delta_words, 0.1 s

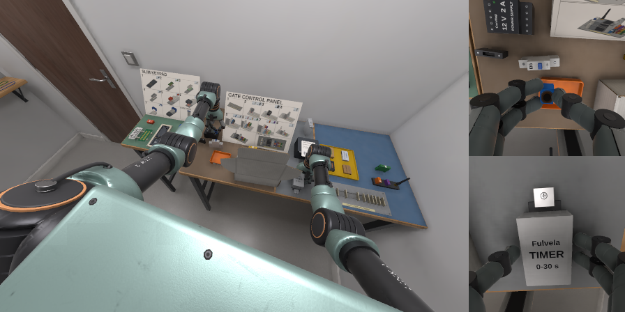R 341 755 365, 0 100 0, 97 0 -24, 60, tips 0 -39 145, 12 38 146, -12 38 146. L -100 626 595, 0 100 0, 97 0 -24, 8, tips 0 13 145, 12 -12 145, -12 -12 146. Base. Camera 1695, 0 83 56, 100 0 0

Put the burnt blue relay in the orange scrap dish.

R right 7 up 24 near 3 open 1t500500500 L right 2 down 5 near 5 close 8t500475487i500522488m500524487 B500500500
